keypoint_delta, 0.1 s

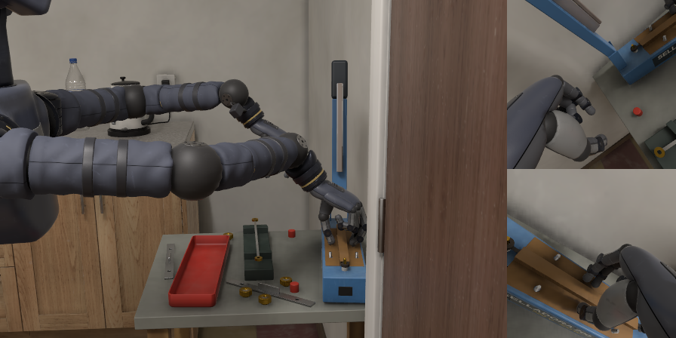R 175 453 1196, 2 100 0, 99 -2 -10, 29, tips 14 25 124, 24 69 125, 7 68 125, -10 40 66, -22 39 60. L 50 373 1458, 0 100 0, -99 0 10, 19, tips 15 -23 125, 15 -70 126, 6 -43 74, -10 -41 66, -22 -39 59. Base. Camera 525, -1 24 97, 100 2 0

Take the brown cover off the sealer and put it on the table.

R500500500504501499495501500t501503500i500496500m500496500r500500500l500500500 L500500500496500500505500499t500500500i500500500m500500500r500500499l501500500 B500500500
